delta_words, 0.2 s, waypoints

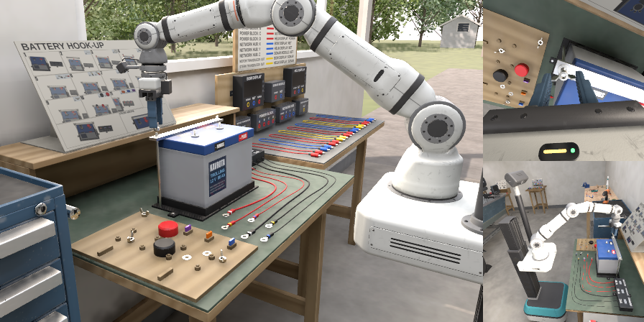R -232 232 1107, 0 100 0, 11 0 99, 37. Base. Camera 487, 0 30 96, 100 -1 0

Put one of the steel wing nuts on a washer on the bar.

R down 1 close 6 B500500500
